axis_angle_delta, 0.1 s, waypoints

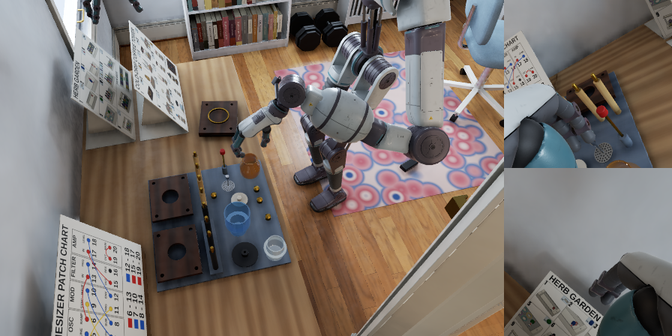R 817 -219 463, 0 0 -100, 100 0 0, 119, tips 21 -14 152, 30 130 154, 6 130 155. L 546 244 162, 2 0 -100, -100 0 -2, 64, tips 22 -16 153, 34 -100 155, 9 -100 155. Base. Camera 881 1011 1162, -24 -55 -80, -91 41 -1

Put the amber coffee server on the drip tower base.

right position: 0.0 0.0 -0.1; rotation: 0.91 -0.16 -0.39 0.2; thumb: 0.0 0.0 0.0; index: 0.0 0.0 0.0; middle: 0.0 0.0 0.0
left position: 0.1 -1.3 -2.7; rotation: 0.07 -1.00 -0.05 0.5; gripper: 6.3; thumb: 0.0 0.0 0.0; index: 0.0 0.0 0.0; middle: 0.0 0.0 0.0
base: 0.0 0.0 0.0
